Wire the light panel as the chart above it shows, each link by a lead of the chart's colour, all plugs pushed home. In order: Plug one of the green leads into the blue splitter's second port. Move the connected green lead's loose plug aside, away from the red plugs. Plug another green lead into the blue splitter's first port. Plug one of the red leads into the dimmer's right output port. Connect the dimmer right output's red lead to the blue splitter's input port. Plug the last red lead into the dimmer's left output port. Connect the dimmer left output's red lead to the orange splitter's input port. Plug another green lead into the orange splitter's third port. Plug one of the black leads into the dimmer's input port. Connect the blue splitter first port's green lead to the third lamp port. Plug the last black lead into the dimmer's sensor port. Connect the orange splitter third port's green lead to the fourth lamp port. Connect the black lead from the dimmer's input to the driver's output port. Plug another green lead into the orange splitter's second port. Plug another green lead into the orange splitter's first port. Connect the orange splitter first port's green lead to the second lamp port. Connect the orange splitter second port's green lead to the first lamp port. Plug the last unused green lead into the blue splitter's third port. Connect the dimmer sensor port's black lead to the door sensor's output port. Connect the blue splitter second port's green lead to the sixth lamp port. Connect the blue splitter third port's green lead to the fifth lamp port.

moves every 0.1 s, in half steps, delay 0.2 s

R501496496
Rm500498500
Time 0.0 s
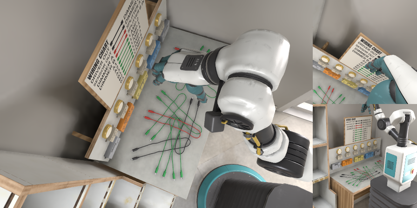C573 R509623296500600500410500544096t515488623i521606624m504606625r487607622l472604602e568637260

Ri498500500m500481499r500489501l500498501
Ri496500500m500456485r500458494l502476507
Ri495500500m502444462r502436467l506446496
Rm502458456r503448447l507438468
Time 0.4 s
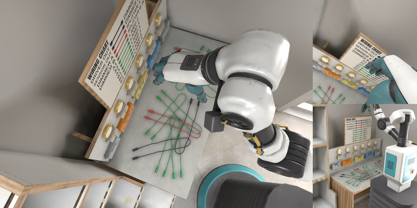C573 R509622296500600500410500544092t515488623i519606624m504585623r487591622l472598605e569637260

Ri498500500m502482468r502476456l504462454
Rm501496486l502488462
Rm500499494l500500484
Rt500501500i500499500m500500496r500501495l501500494
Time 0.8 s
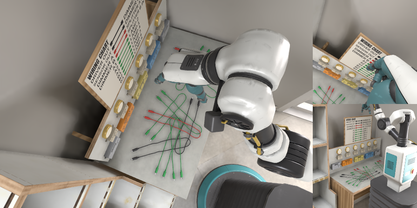C573 R509622296500600500410500544072t515488623i516605624m506544579r490540571l478539565e569637260

Rt500511501i499489501m500500497
R501494496t500514501i500488501
Rt500514499i500485495r500500499
Rt500511493i500487488
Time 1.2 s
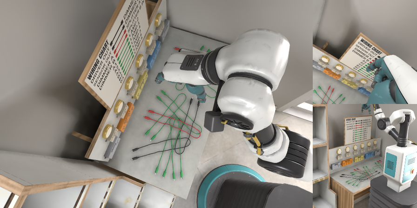C573 R509622296500600500410500544058t515497624i515596625m506544575r490541567l479539559e569637259

Rt500513485i500486483
Rt501511485i501489488
Rt501511489i501490494
Rt501511495i501490499
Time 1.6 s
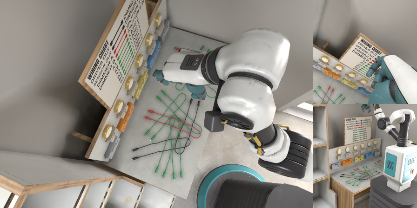C573 R509622296500600500410500544032t516514612i516577609m506544575r490540566l479539559e569637259

Ri501495500
R502494494t501510499i501495500
R504494493t500501500i500498499
R504494493t500502498i501492497m500500498r500500498l500501499
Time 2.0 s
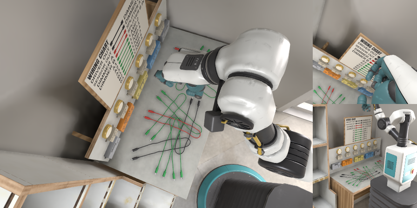C573 R509622296500600500410500544017t517525607i517569608m506544575r490540566l479539559e569637259

Rt500499500i500497500m500500499r500500499l500500501
Rt500502500l500500501
R501496496t500502500i500499500m500500501l500500501
Rt500501500i500501500r500500501
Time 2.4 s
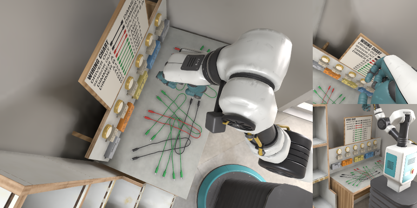C573 R509622296500600500410500544012t517527606i518564607m506544573r490540565l479539560e569637259

Rt501503499i501497499r501500500l500500499 B500498502
Rt501501501i500501501r500500501l501500500 B499494505
B498489510
B497483516
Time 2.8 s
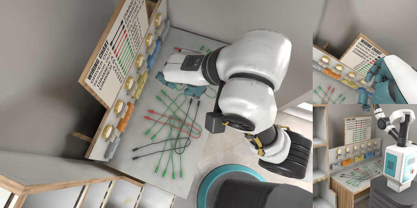C573 R509622295500600500410500544009t518529606i518563607m506544574r490540566l479539559e569636260

B497477521
B496471526
B495466530
B495461535
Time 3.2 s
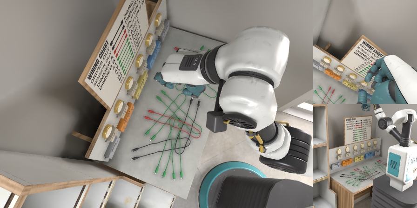C573 R509622297500600500408500539010t518529607i518565608m506544574r490540566l479539560e570636264

B495458539
B494455542
B493451544
B493448547
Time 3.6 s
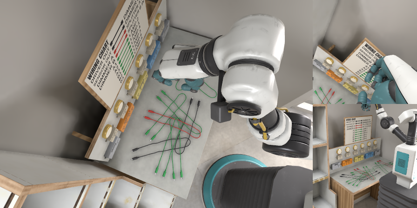C573 R507622299500600500404500529010t518529607i518565608m506544574r490540566l479539560e572636273

B494447549
B494445550
B493443551
B493444551
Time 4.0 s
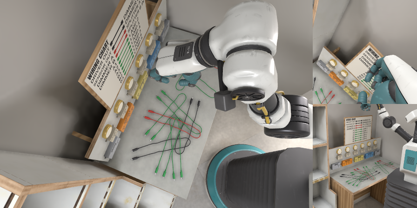C573 R505622300500600500401500515010t518529607i518565608m506544574r490540566l479539560e573636284

B493443552
B493444551
B493446549
B494449546
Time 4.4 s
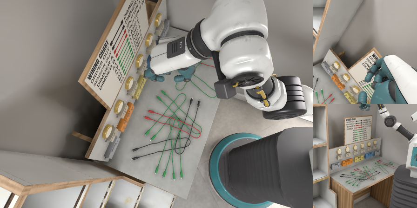C573 R503622302500600500400500501010t518529607i518565608m506544574r490540566l479539560e572636296

B494451544
B494454541
B495458539
B495463534
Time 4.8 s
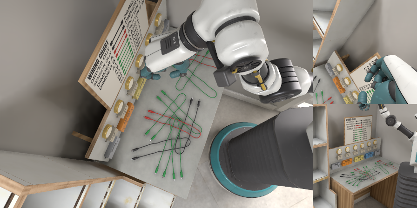C573 R500622304500600500401500488010t518529607i518565608m506544574r490540566l479539560e570636306

B495467530
B496471526
B497478521
B497483516
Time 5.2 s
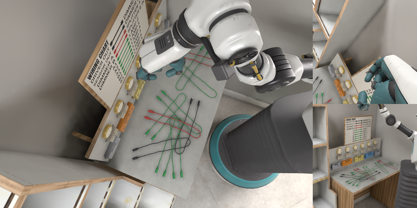C573 R498622305500600500402500478010t518529607i518565608m506544574r490540566l479539560e568636312

B498488510
B499494505
hold
hold
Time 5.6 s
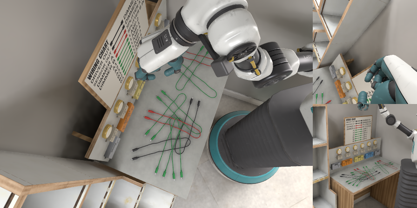C573 R498622305500600500403500476010t518529607i518565608m506544574r490540566l479539560e567636315

hold
hold
hold
E497502
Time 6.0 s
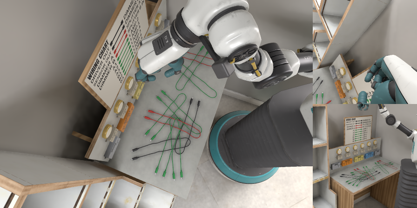C573 R498622304500600500403500476010t518529607i518565608m506544574r490540566l479539560e567636315

E482508
R505496495 E464516
E456519
E466515
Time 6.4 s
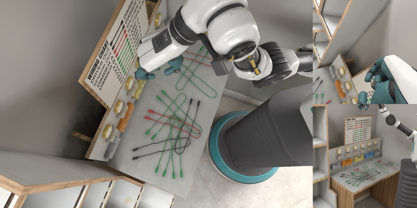C573 R498622305500600500403500476010t518529607i518565608m506544574r490540566l479539560e567636315

hold
hold
hold
hold
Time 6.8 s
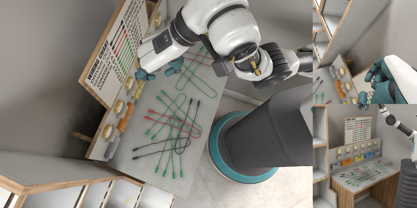C573 R498622305500600500403500476010t518529607i518565608m506544574r490540566l479539560e567636315

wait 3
R501500497500502500500
R497508499499504498500
R492522501496508495500
R484536503496514493500
R477550506495520491500
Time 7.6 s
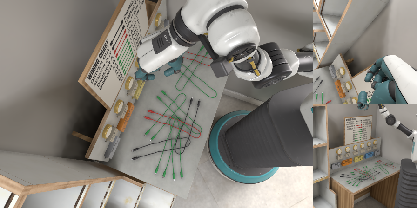C573 R497623305501600500403501477010t518529607i518565608m506544574r490540566l479539560e566637315

R471562507494524487500
R468576511491528486500
R467588515491534484500
R466604517491540484500
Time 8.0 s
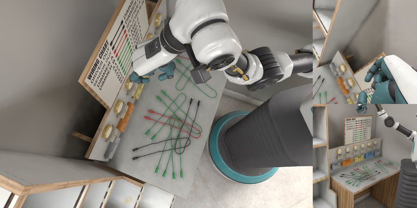C573 R493633306507600495401507490010t518529607i518565608m506544574r490540566l479539560e563644316

R464614520492544482500
R466626524492548482500
R468638530494552481500
R473648534496554482500
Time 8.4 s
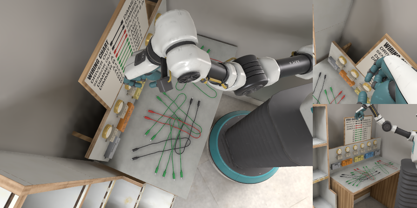C573 R486653309516598486403518515010t518529607i518565608m506544574r490540566l479539560e558659316

R479656538498556482500
R488660542499560484500
R497668547501564485500
R505670553506564485500
